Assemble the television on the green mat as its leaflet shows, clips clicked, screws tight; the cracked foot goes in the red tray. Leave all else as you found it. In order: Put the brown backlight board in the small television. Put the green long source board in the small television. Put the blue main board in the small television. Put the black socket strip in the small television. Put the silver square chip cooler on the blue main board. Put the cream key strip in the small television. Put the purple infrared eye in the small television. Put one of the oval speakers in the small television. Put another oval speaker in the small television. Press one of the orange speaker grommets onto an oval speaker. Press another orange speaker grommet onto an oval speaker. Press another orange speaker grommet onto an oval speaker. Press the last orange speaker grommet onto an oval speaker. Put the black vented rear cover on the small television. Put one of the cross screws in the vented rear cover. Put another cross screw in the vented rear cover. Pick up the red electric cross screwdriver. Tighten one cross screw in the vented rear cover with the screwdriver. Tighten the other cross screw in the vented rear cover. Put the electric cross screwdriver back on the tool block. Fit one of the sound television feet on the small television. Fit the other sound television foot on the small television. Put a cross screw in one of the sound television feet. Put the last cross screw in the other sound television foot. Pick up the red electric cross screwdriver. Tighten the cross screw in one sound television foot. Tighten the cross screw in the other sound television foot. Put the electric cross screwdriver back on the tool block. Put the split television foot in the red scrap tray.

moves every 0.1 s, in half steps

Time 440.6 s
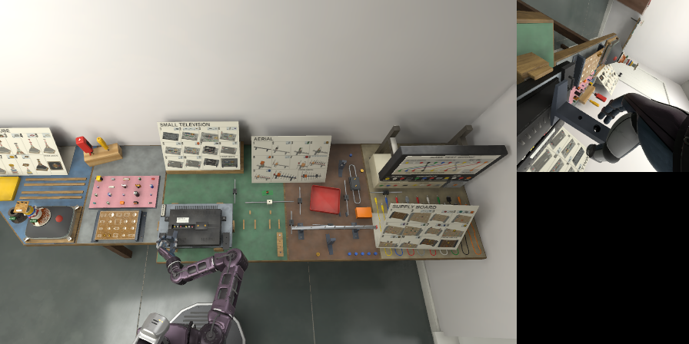C564 R401886343510522597401499511042t512512604i520566605m505567605r491534555l482533550e482853311

hold
hold
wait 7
R498500499
R499500502
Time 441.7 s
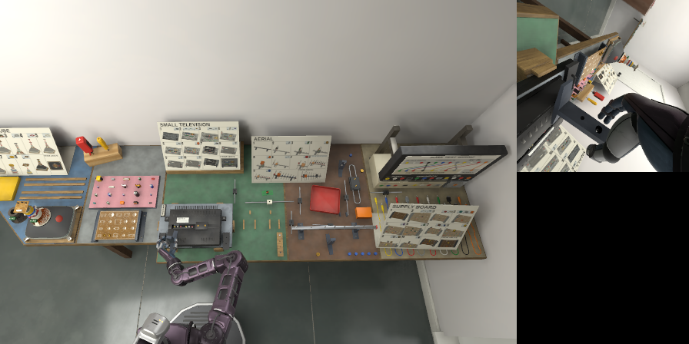C564 R401886343511518598401500511042t512512604i520566605m505567605r491534555l482533550e482856310

hold
hold
hold
R497508496
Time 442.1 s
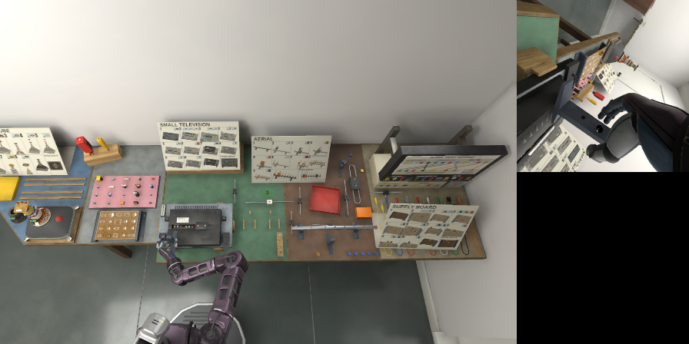C564 R401886344511518598401500511042t512512604i520566605m505567605r491534555l482533550e482855310

R497518496e504526488
R497536496502500501500e507546479
R499550497e509560469
R499558497e508558468
